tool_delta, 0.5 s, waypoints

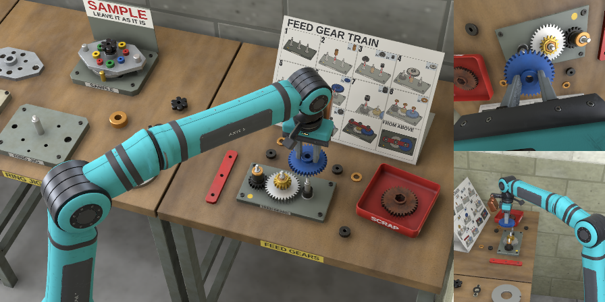R 81 1431 1165, 0 100 0, -94 0 35, 31. Camera 1565, -6 77 64, 100 8 0

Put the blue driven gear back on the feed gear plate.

R533490529500500500490
